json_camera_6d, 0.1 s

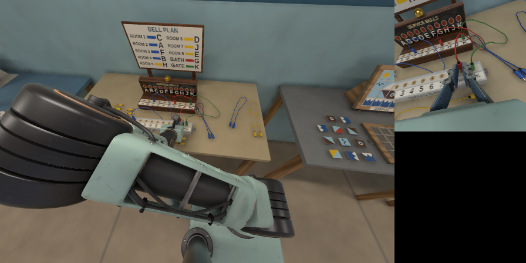R -100 -52 742, 10 -38 92, 99 10 -7, 13. Base. Camera 686, 0 -55 -84
{"arm": {"position": [-0.100, -0.052, 0.742], "rotation": [0.064, -0.921, -0.385, 0.993, 0.097, -0.065], "gripper": 0.013}, "base": [0.000, 0.000, 0.000]}

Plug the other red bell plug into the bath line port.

{"arm": {"position": [-0.100, -0.049, 0.746], "rotation": [0.065, -0.921, -0.384, 0.993, 0.098, -0.066], "gripper": 0.000}, "base": [0.000, 0.000, 0.000]}
